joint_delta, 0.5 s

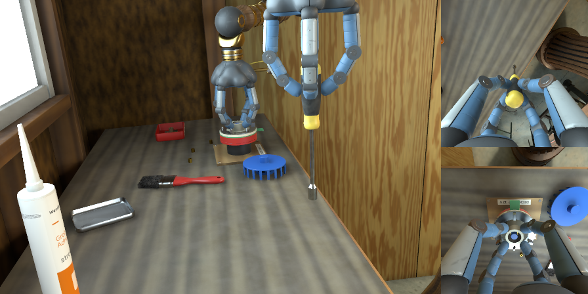R joints 62 68 -100 106 66 -87 7, 626 -314 1049, 0 1 -100, 78 63 1, 42, tips 0 -31 178, 31 0 178, 0 31 178, -31 0 178. L joints 55 100 -98 116 95 -78 127, 617 249 1249, 0 0 -100, -38 -92 0, 26, tips 0 23 177, 22 0 178, 1 -23 178, -21 0 177. Torso joints 566. Base. Camera 863 868 1383, -14 -94 -32, -98 18 -9

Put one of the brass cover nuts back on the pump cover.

R477527553450540479536492t500505501i496500501m500497501r504500501 L499501501499501499499485t502484491i482497491m502523486r515500492 T499 B500500500
